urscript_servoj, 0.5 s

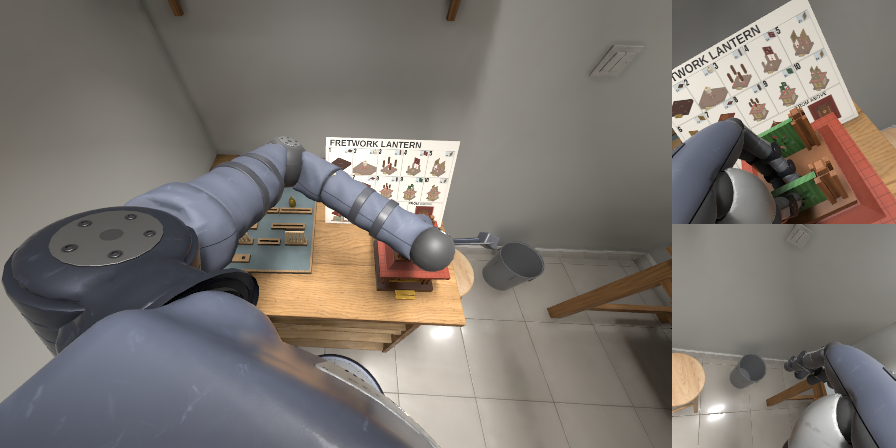R joints -20 132 28 111 101 -50 46, 529 -290 531, 0 0 -100, 100 0 0, 96, tips 15 -12 123, 21 106 124, 4 106 125, -13 107 122, -28 104 102. L joints 65 23 -95 112 25 -101 128, 483 46 216, 15 -14 -98, -82 -58 -4, 3, tips 15 -36 124, 24 -54 126, 6 -54 126, -10 -43 56, -22 -42 51. Torso joints 898. Base. Head 35 56. Camera 108 41 767, 46 32 -83, 58 -82 0
servoj([-0.3442, 2.3014, 0.4809, 1.9347, 1.7636, -0.8678, 0.8111]) # right
rq_move(0) # right
set_thumb([0.015, -0.012, 0.123]) # right
set_index([0.021, 0.106, 0.124]) # right
set_middle([0.004, 0.106, 0.125]) # right
set_ring([-0.013, 0.107, 0.122]) # right
set_little([-0.028, 0.104, 0.102]) # right
servoj([1.1301, 0.3955, -1.6627, 1.9564, 0.4302, -1.7631, 2.2411]) # left
rq_move(247) # left
set_thumb([0.015, -0.036, 0.124]) # left
set_index([0.024, -0.054, 0.126]) # left
set_middle([0.006, -0.054, 0.126]) # left
set_ring([-0.010, -0.043, 0.056]) # left
set_little([-0.022, -0.042, 0.051]) # left
set_torso([0.898])
set_base([0.000, 0.000, 0.0000])
set_head([0.6129, 0.9777])

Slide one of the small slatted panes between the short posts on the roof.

servoj([1.1293, 0.3953, -1.6638, 1.9554, 0.4301, -1.7618, 2.2409]) # left
rq_move(211) # left
set_thumb([0.015, -0.031, 0.124]) # left
set_index([0.024, -0.062, 0.125]) # left
set_middle([0.006, -0.063, 0.126]) # left
set_ring([-0.010, -0.040, 0.061]) # left
set_little([-0.022, -0.041, 0.055]) # left
set_base([0.000, 0.000, 0.0002])
set_head([0.6103, 0.9773])
